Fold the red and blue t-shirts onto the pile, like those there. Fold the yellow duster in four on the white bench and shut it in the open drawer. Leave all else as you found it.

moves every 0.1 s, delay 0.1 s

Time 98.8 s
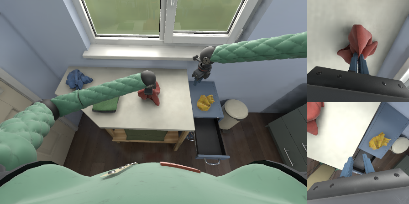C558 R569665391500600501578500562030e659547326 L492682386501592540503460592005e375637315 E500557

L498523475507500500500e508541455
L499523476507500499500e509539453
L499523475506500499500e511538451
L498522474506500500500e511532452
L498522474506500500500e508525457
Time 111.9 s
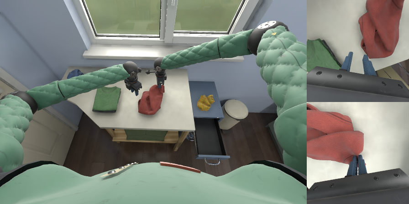C558 R512697410499600500493500600005e604570361 L468682384500600501575500433031e359617319 E500557

R539496498500505500500
R538497497500504500500e521499491
R533498498500504500500
R526498498500503500500
R514499498
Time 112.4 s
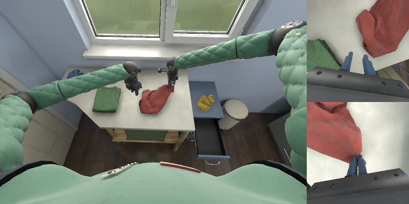C558 R532696409499600501503499600005e621567354 L467683384500600501575500433031e359617319 E500557

hold
hold
hold
hold
hold
hold
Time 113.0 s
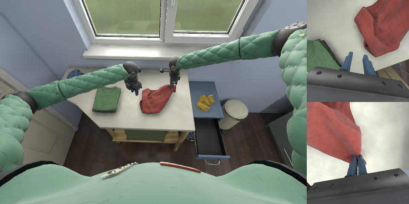C558 R534696409499600500503500600005e622567354 L468683384500600501575500433031e359617319 E500557

L503500504500504500500
L506503510500509500504
L508505516500512500500
L510506520500515500507
L512506521500517500500
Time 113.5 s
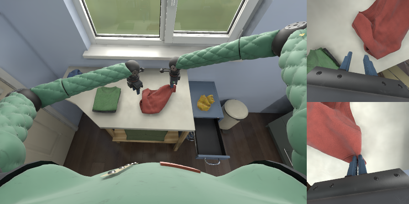C558 R534696409499600500503500600005e622567354 L470685390500600500564500423038e362617322 E500557

L512506520500516500503
L512506521500516500500
L511506521500517500500
L510505518500515500500
L509504516501513500504
